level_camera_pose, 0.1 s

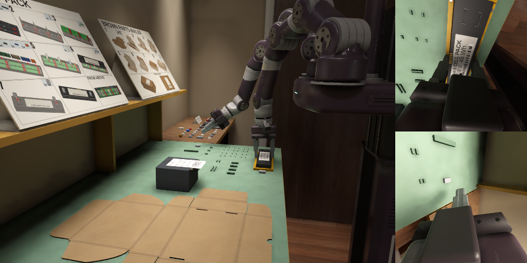R 33 307 1462, -79 61 -2, -61 -79 -2, 0. L 277 354 1215, 8 100 -3, 97 -8 -24, 54. Base. Camera 384, 0 21 98, 100 -1 0
R508577615421561498439421498000 L569589554508600497597492476054 B500500500

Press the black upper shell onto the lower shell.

R508577616421561498439421498000 L569591553509600497597491476044
